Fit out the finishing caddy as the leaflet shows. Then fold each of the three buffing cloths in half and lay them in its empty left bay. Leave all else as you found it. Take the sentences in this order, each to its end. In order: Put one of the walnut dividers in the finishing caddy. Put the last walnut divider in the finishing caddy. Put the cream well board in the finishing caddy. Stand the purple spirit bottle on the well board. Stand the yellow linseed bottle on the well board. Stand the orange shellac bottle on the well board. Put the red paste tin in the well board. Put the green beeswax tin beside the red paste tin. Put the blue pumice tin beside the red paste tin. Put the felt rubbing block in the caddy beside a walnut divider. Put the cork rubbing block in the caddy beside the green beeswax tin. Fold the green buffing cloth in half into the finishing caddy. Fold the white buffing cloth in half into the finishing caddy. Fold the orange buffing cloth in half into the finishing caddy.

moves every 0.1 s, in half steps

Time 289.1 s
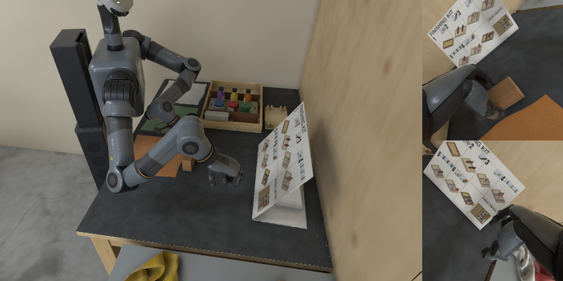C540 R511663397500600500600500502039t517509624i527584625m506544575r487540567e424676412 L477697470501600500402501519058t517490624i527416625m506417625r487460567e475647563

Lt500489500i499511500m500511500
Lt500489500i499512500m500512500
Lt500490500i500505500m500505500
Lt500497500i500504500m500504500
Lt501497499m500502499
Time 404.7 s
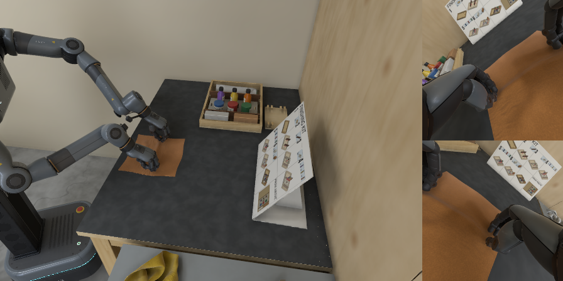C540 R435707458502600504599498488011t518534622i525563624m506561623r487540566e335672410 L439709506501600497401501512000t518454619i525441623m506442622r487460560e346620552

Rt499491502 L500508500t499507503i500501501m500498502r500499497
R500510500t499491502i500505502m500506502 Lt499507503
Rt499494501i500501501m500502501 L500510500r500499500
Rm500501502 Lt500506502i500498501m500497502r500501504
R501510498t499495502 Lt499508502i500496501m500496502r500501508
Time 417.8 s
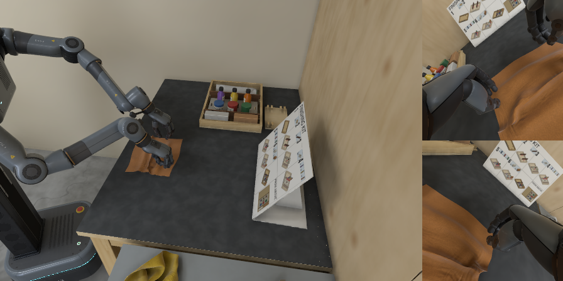C540 R452700457499600502599501489009t517536623i525562624m506560624r487540566e349666415 L444704505499600497401500512014t517468623i525438624m506438624r487459566e348618548

R521512498m500502500 L502518501t500494499i500503499m500503499r500500499
R512520499 L500516500t501490497i500504498m500505498r500500497
R504524500 L500514500t500502501i500499501m500498501r500500501
R500522500 L500512500m500497501
R500518500 L500510500
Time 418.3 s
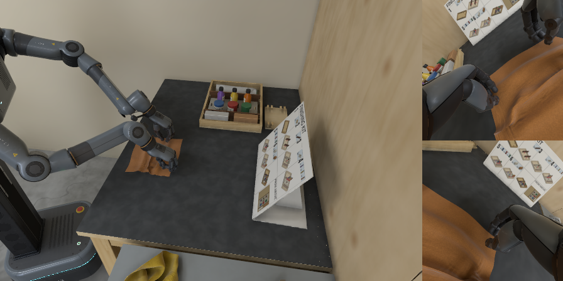C540 R455705456499600502599501489014t516532624i525562624m506562624r487540567e351665416 L445708505499600497401500512009t517465623i525439625m506439624r487460566e347621546

R500512500 Lt499504501i500499500
R500504500 L498502499
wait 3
Ri500500501
Rt501500500m500500501
R500504500 L500502500
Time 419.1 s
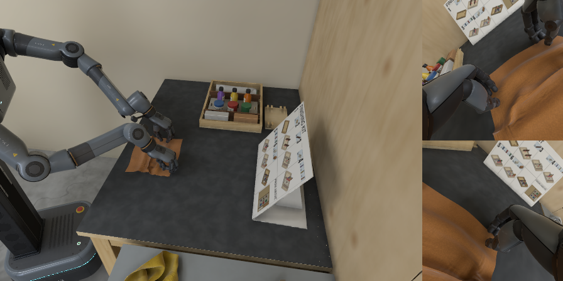C540 R455706456500600502599501489014t517532624i525562625m506562625r487540567e350666416 L444709505500600498401500512014t517468624i525438625m506438624r487460567e347622546

R500506500 L500506500
Ri500501500 L500508500
R498508499m500501500 L500508500
hold
R500510500i500501500
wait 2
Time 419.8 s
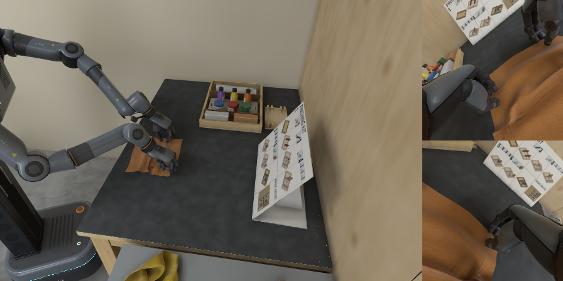C540 R455706456500600502599500489014t517532624i525562625m506562624r487540567e350666416 L444709505500600498401500512014t517468624i525438625m506438624r487460567e347622545

R504510500 L503508499m500500501
R507510499 L504508500
R512510499t500500499 L507510499t501500500m500499501
R518510499 L510510498
R521510498t500503499i500502500m500502501 L512508499t501499499
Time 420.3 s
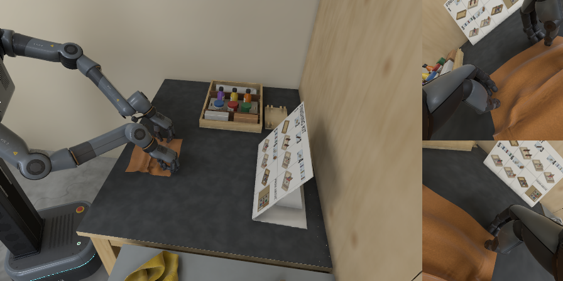C540 R457707456500600502599501489017t516528624i525562625m506560624r487540567e352665417 L445709504500600498401500512016t516471624i525438625m506439624r487460567e348623543

R521510496i500501500 L513510499
R521510496t500506499i500501500m500503501 L513510499t501496499m500497501
R521510496t501507499i500498500m500501501 L514508498t501494499
R521510496t501511498i500496499m500497499r500500498 L514508498t501493499
R521510496t502513497i500495499m500495498r500500497 L514508498t501492499m500496501
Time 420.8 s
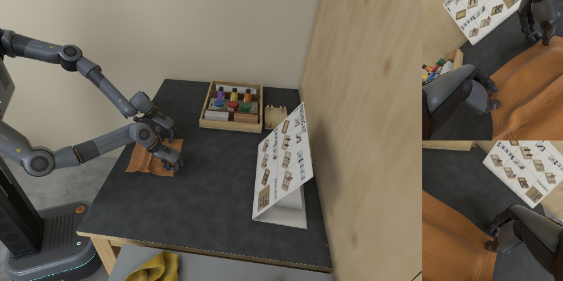C540 R461707456499600503599501489017t516526624i525560624m506560624r487540566e355662419 L447709504499600498401500512016t517471624i525438625m506439624r487460567e348624540

R521510496t501507499i500501500m500501500r500500501 L513508499t501493499
R521510496t501505500r500500502 L514508498t501493499
R521510496 L514508498
R521510496t502508499 L514508498
R519510495t502511498 L513510499
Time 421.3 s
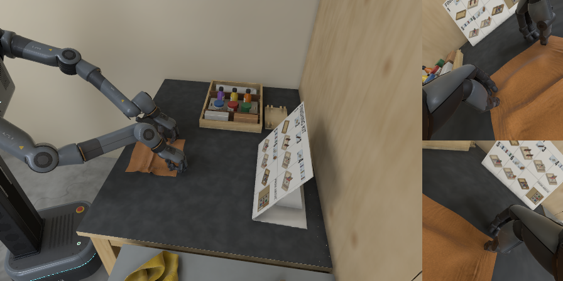C540 R465706456499600502599501489021t516524625i525562624m506562624r487540567e359660421 L450709504500600498401500512012t517467623i525438625m506438624r487460567e348625535

R519510495t503513497 L513510499t501498499
R521510496t503513497 L512510499m500496502
R521510496t502512497 L512510499
R521510496 L509510500t500497499
R519510497 L509508500
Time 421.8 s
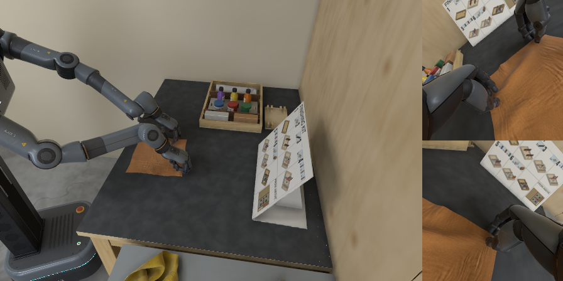C540 R469707455499600503599501489010t518535623i525561624m506561624r487540567e361657422 L452709503500600498401500512012t517468623i525439624m506439624r487460567e348627529

R514508498 L509508500m500495502
R512508499t500503499m500502501 Lt500498500
Rt500501500i500503501 Lt500499500m500494502
Rt500499500
R505508498t500498501i500504502m500503502 Lt500499500i500498501m500494503
Rt499497501
Rt499497501i500505502
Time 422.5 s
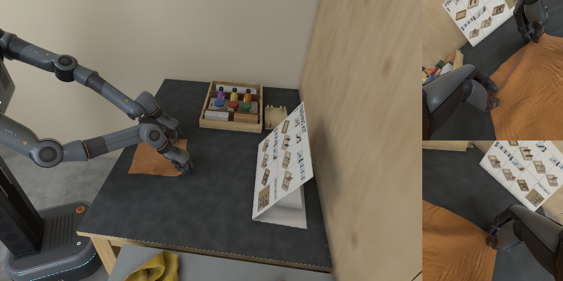C540 R470707455500600503599500489008t518536623i525560625m506561624r487540567e363656423 L453709503500600498401500512012t517467623i525438625m506439624r487460567e347628524

R503502499t499497500m500504501 L503506499t500500501
R503492499t499495501i501507501m500505501 L503502499m500493502
R498478499t500490501i501512500m500511501 L502496501
R489470500500498500500t500486500i501512499m500512499 L499488502m500494502
R473474501t500487500i501510499m500510499 L495480502t500500499i500501499
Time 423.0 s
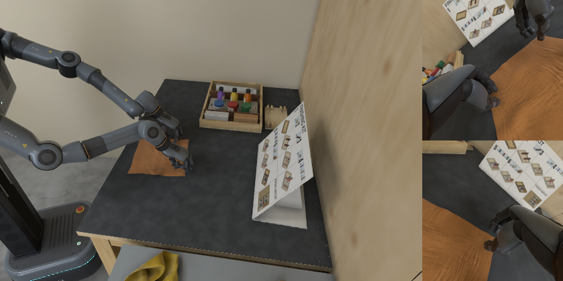C540 R469702455500600502599501489034t517523624i526574625m506573625r487540567e362657421 L453707503499600498401500512016t517467624i525437625m506432626r487460567e348626530

R459484504500496500500t500491500i500505499 L493476501t500502499i500500499m500502499
R453492503 L490478502t500508499i501494499m500498498
R453498503502496501500 L486484502500498500500t500513500i501488500m500493498
R453498503502496501500 L481492505500496500500t500513500i501487500m500490499
R453496503500496500500 L479494504498494499500
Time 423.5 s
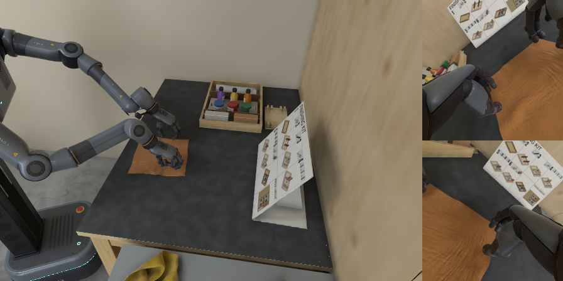C540 R457700456500600503600500492043t517517624i526577624m506577625r487540567e352664416 L450703504500600498401500510035t517478623i526427624m506427624r487460567e349620541

R453496503500496500500 L481494503
R455498504500496500500 L483494503500496500500t500502500
R462498503 L486496502
R469498501500498500500 L488498501500498500500
R478498501 L492498503e500490509
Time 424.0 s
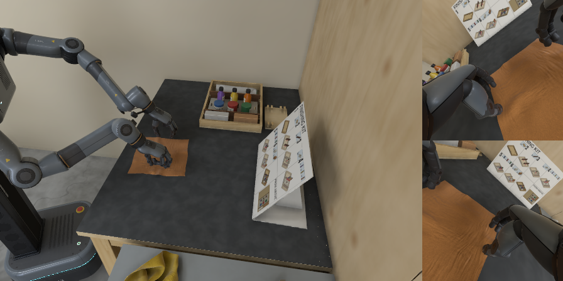C540 R446700456501600503600500495043t517517624i526577624m506577625r487540567e344669412 L445702504500600497400501506043t517483623i526423624m506423624r487460567e348618548

R484500502 L493500501499498502500
hold
hold
L500500500
R500500500500498500500
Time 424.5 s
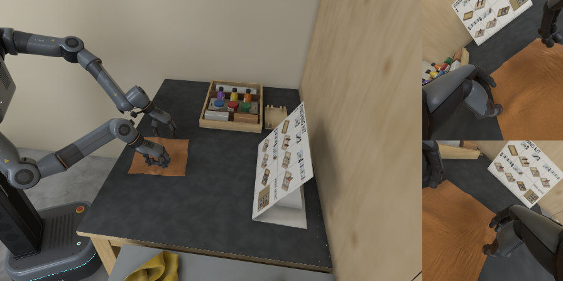C540 R444699456500600503600500495043t517517624i526577624m506577625r487540567e342669412 L445702505500600497400500506043t517483623i526423624m506423624r487460567e348617548

hold
R498500499
hold
R500506500 L498506499
R500512500 L496510498
R500516500 L496516498
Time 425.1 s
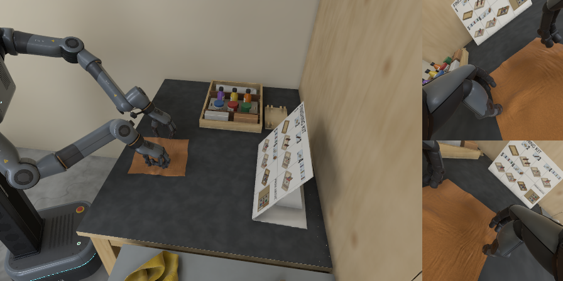C540 R444701456500600503600500496043t517517624i526577624m506577625r487540567e342669411 L444703504500600497400500506043t517483623i526423624m506423624r487460567e348618548

R502518501 L496518498500498500500
R502518501500498500500 L497518497
R500518500 L497516497
R500514500 L496514498500498500500
R500510500 L498510499
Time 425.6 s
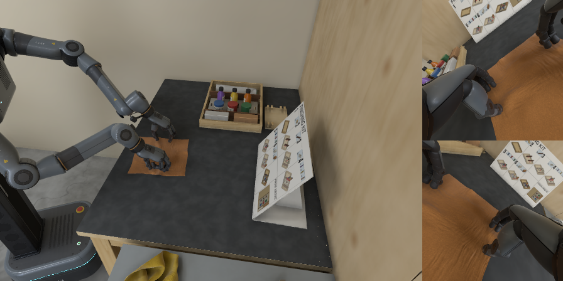C540 R444705456500600503600500497043t517517624i526577624m506577625r487540567e341670412 L443707504499600497400500504043t517483623i526423624m506423624r487460567e347621547

hold
hold
hold
R500502500 L498502499
R500506500 L500504500
R500508500 L500508500
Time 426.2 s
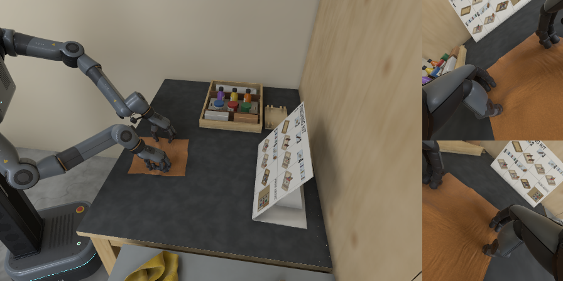C540 R445706456500600503600500497043t517517624i526577624m506576624r487540567e341670412 L443708504500600497400500504043t517483623i526423624m506423624r487460567e347622546

R500510500 L500508500
R500512500 L500510500
L500510500500500500500
L498510499
L500512500
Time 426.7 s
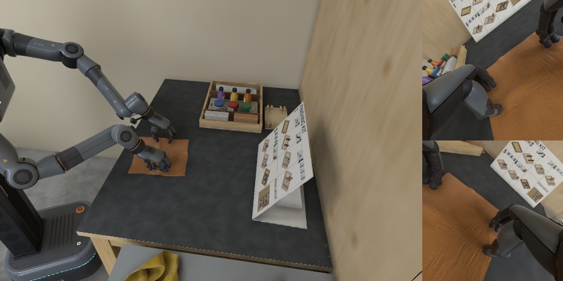C540 R445707456501600503600499497043t517517624i526577624m506576624r487540567e341670412 L443709504500600498400501504043t517483623i526423624m506423624r487460567e347623546

Rm500501501 Lm500501501
hold
R500512500
Lt500500501
Rt500504499i500499500m500499500 Lt500497500i500501500m500501500
Rt501511499i500496500m500496500r500500498 Lt501489499i500505500m500505499r500500498
R500514500t501518497i499492499m500493498r500500497 Lt501481497i499509499m500509498r500500497
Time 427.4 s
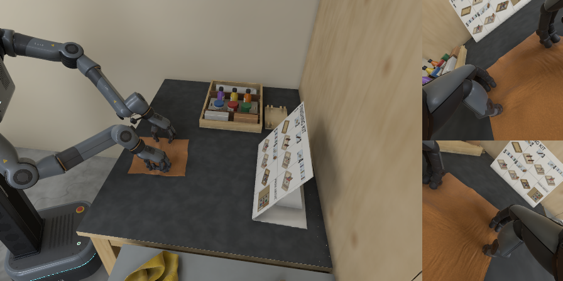C540 R444707456501600503600499497041t517518623i526576624m506577624r487540567e341670412 L443709504500600498400501504042t517482624i526425624m506424624r487460566e347623545

Rt501520496i499492499m500491498 Lt502480496i499508499m500510498
R500512500501500503500t502521494i499490498m500487497r500500497 Lt503476494i499509498m500510497r500500497
Rt502516496i500494499m500492499r500500497 L506510501t502486496i500506499m500506499r500500497
R504512500t501506499i500494500m500495500r500500497 Lt500496499r500500497
R498512499t499497502i500497500m500499501r500500497 L499508502t499504502i500500501m500500501r500500497
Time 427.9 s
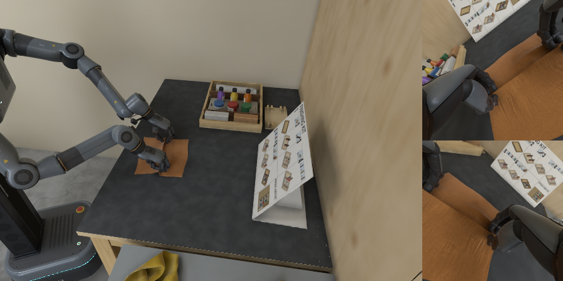C540 R445707457501600503600499497007t519541619i525565623m506564622r487540562e341670412 L444709504500600497400500504008t518461619i525436622m506437622r487460562e347623545

Rt499494503i500499501r500500497 L497510501t499506503m500498502r500500497
Rt499494503i500500501m500501502 Lt499506503
Rt499495502r500501498 Lt500505502i500499501r500499499
R498514499t499496501r500502499 Lr500498500
R498516499t500496501m500501501r500501501 Lt499506501i500498501r500499501
Rt500494501i500501500m500502501r500500504 Lt499507502i500497501m500497502r500500504
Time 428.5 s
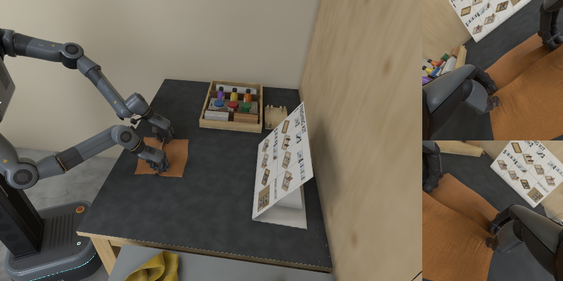C540 R445707457502600503600499497014t517534622i525565624m506564623r487542558e341670412 L444709504501600497400501504012t518465621i525436623m506437623r487458559e347623545

Rt500492501i500503500m500504501r500499505 Lt499509502i500496501m500495502r500501506
R498514499t499491501r500500506 Lt499509502i500495501r500501506
Rt499490502i500503501m500505502r500499505 Lt499510502m500494502r500501504
Rt499490502i500503501m500505502 Lt499512502i500494501m500493502
Rt499496501m500503501 Lt499510502i500497501m500495502r500500501
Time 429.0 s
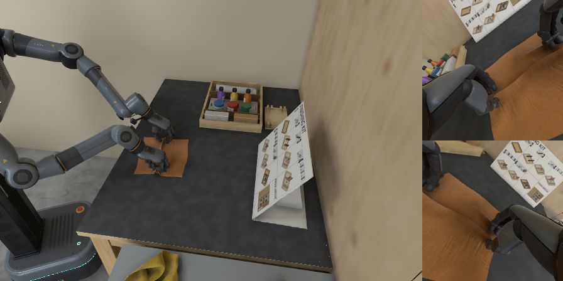C540 R445707457501600503600499497020t517530622i525567624m506566623r487540566e341670412 L443709504501600497400501504019t517469622i525433624m506434623r487460566e347623545

Rt500502500i500501500m500500501r500500499 Lt499511502
Rt500507499i500498500m500498500r500500497 Lt500507502i500497501
Rt501508498i500497499m500497499 Lt500499500i500500501m500500501r500500499
Rr500500497 Lt500494499i500502499m500502499r500500497
Rt500504500i500497500m500497500r500500497 Li500503499m500503499
Rt500506499i500496500m500495500r500500497 Lt501489498i500505499m500505499r500500497
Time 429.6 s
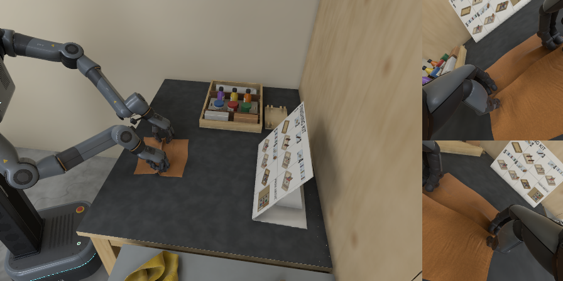C540 R445707457501600503600499497011t518537621i525566623m506564623r487540562e341670412 L443709503500600497400500504017t517469623i525435624m506436623r487460564e347623545

Rt501511496i499493498m500493498r500500497 L501512503t502485495i499506498m500506498r500500497
R498516499t502516494i499489497m500490497r500500497 L501510503t503478492i499509497m500509497r500500497
Rt501511496 Lt503480493i499508498r500500497
Rt501513495i499490498m500491497r500501498 L501508503t502487495i499508498m500507498r500500497
Rt502514494i499490497m500491497 L499510502m500507497
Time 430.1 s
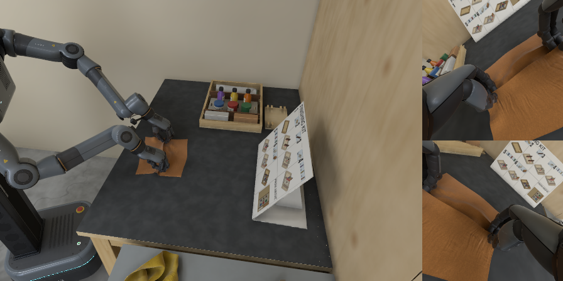C540 R445707457501600503600499497001t518544620i525562623m506560622r487540558e341670412 L443709503500600497400500504000t518455619i525440623m506442622r487460560e347623545

Rt502515494i499489497m500490497r500501499 Lt502486494i499509497m500509497r500499498
Rt502515493m500490496r500501499
Rt502516493i499488497r500501499 Li499510497r500499499
Ri499488496m500489495r500501499 Lt502485493m500509496r500499499
Rt502517492r500501499 L499512502i499510497r500499499
Ri499488496 Lt502484493i499511497m500510496r500499499
Lr500499499
R498514499
L499514502t502483493i499511496m500510496
Lt502483492
Lt502482492m500511495
Li499512496
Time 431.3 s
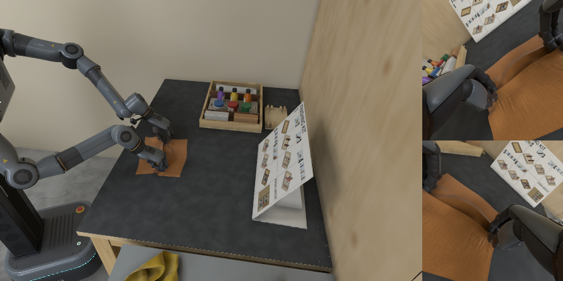C540 R445707457501600503600499497000t518544620i525561624m506558623r486543556e341670412 L443709503501600497400501504000t518456620i525441624m506443623r486457556e347623545

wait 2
R499510497 L499510502
R499504497 L499504502
R501496498499498502500i499488496 L501494503501498503500m500512495
R501488498499496502500m500490496 L501484503501496503500t502481491i499512495
R502478496499496502500t502518492 L499476502i499513495
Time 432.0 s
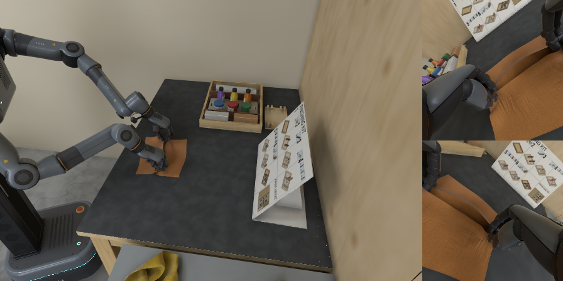C540 R445705456500600503600501499000t517543620i525559624m506557623r486543556e342670412 L443707504499600498400499502000t518456621i525442624m506443624r486457556e347622546

R501470498i499489496 L499470502
R497468501m500490496 L499468502500498500500
R497470501t503519492i499488496 L497468501
R500470500t503519491 L497470501
R500470500m500489495 L499470502
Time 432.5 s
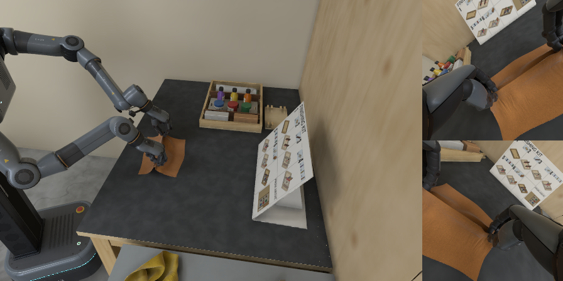C540 R444697456499600503600501499000t517544621i525559624m506556623r486543556e343669411 L443699504500600498400500501000t518456621i525442624m506444624r486457556e347617550

R498470499t503520491i499487496 L499470502501500503500
R498470499 L497470501e504474506
R498470499i499487495 L498470499500500500500
R500470500t503521490i499486494m500488494 L498470499
R500470500 L497470501
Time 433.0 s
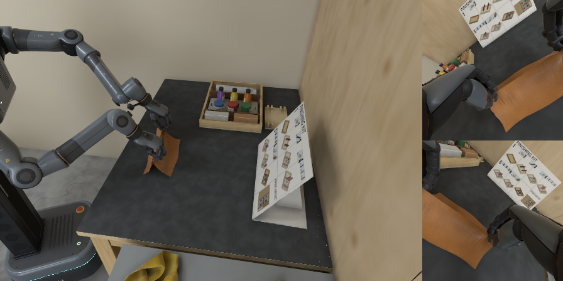C540 R444688456499600503600501499000t517543621i525558624m506556624r486543556e345668411 L443690504499600498400499501000t518456621i525442624m506444624r486457556e348611553

R497470501t503522490 L497470501
R497470501i499487495 L499470502
R500470500 L498470499
R500470500 L498470499
R498470499i499486495 L499470502
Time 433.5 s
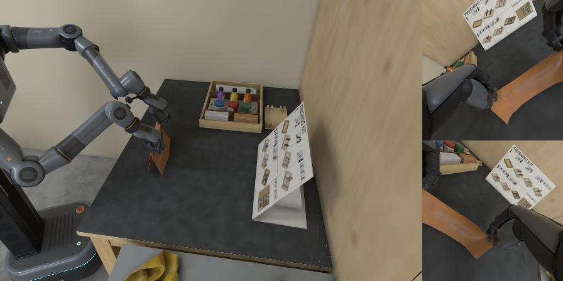C540 R444680456499600503600501499000t517544622i525558624m506556624r486543556e348667412 L442682504499600498400499501000t518456621i525442624m506444624r486457556e347607555

R498470499 L497470501e499478506
R497470501 L497470501e500476504
R499470502m500487494 L497470501
R500472500499498502500 L497470501
R498474499t503523489i499486494 L498474499
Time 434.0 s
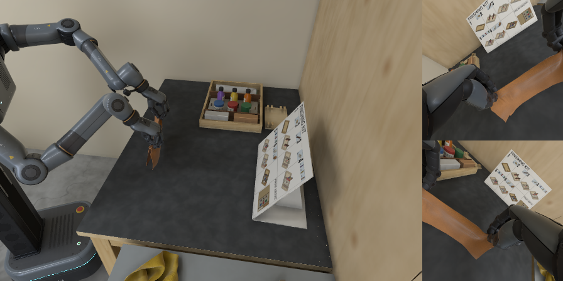C540 R443672456499600503600501500000t517543622i524558625m506555624r486543556e351665413 L442674504499600498400499501000t518456621i525442624m506444624r486457556e347601557

R498476499500500500500 L500478500
R500480500 L499480502
R500484500 L499482502
R497488501 L500488500
R498492499 L498492499
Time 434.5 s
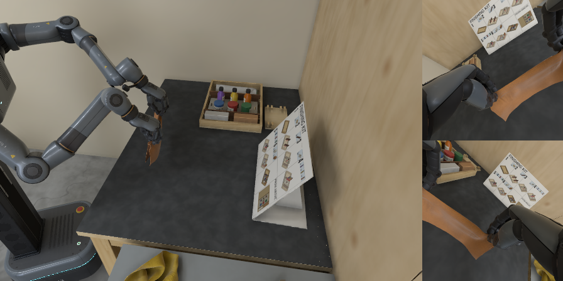C540 R443668457499600503600501500000t517543622i524557624m506555624r486543556e352664413 L442670504499600498400499501000t518456621i525442624m506444624r486457556e346599558

R500496500
hold
hold
hold
hold
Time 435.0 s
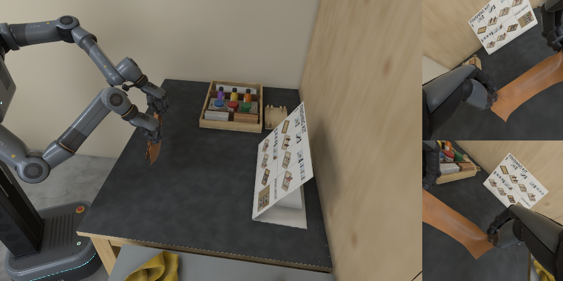C540 R443667457499600503600501500000t517543622i524557624m506555624r486543556e353664413 L442669504499600498400499501000t518456621i525442624m506444624r486457556e346599558

hold
hold
hold
hold
hold
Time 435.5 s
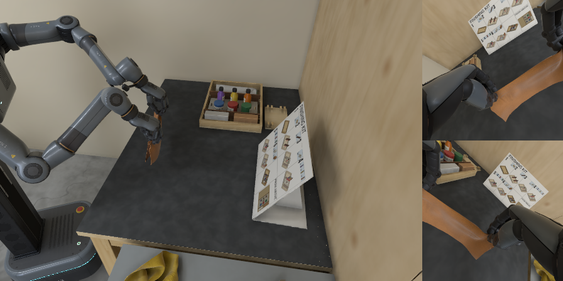C540 R443667457499600503600501500000t517543622i524557624m506555624r486543556e353664413 L442669504499600498400499501000t518456621i525442624m506444624r486457556e346599558

hold
hold
hold
hold
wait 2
R501498498500498500500 L498496499500498500500
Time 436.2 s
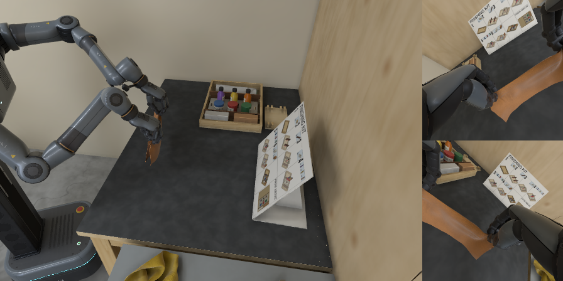C540 R443667457499600503600501500000t517543622i524557624m506555624r486543556e353664413 L442669504499600498400499501000t518456621i525442624m506444624r486457556e346599558

R502494496500496500500 L495494498500494500500
R504490495501492498500 L492492494500492500500
R507488494501488498500 L488490493500490500500
R508486492501486498500 L484486491498486499500
R508484492501484498500 L484484491499484497500
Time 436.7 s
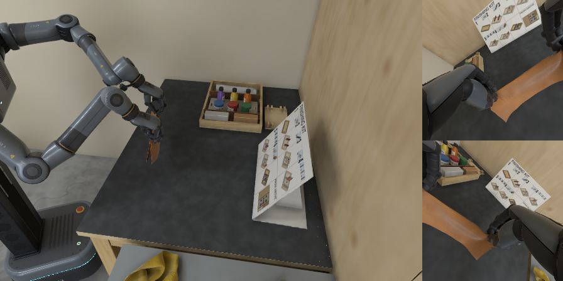C540 R445665455500600503600500508000t517543622i524557624m506555624r486543556e354663412 L439667502499600497400499493000t518456621i525442624m506444624r486457556e346597559

R508484492501484498500 L483482488501484498500e498484499
R509482491502484501500e512486483 L481482487500484500500e501482494
R510482491502482501500 L481484487499482502500
R510482491501482498500 L482484486500482500500
R510484493501484498500 L482486486500484500500
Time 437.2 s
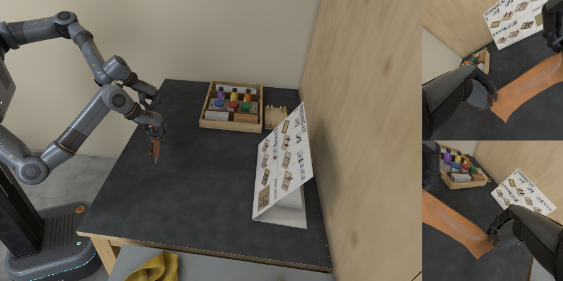C540 R447660453500600504597499524000t517543622i524557624m506555624r486543556e357660408 L435662499501600497403500476000t518456621i525442624m506443624r486457556e346594558

R510484493500484500500 L480484485500484500500
R509484495500482500500 L480484485500482500500
R510484493500482500500 L482484486500482500500
R510482493500482500500 L482484486501484503500
R507484494500484500500 L483484484501484503500
